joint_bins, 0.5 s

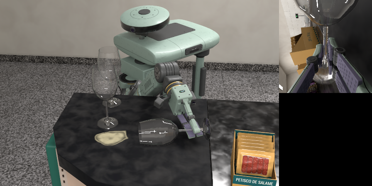R joints -58 115 -36 24 -139 65 96, 541 758 1333, 30 88 -37, -15 -34 -93, 8. Torso joints 599. Camera 1208 1377 1955, -53 -70 -48, -79 61 -2

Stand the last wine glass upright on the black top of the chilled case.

131 126 128 135 127 123 132 0 128
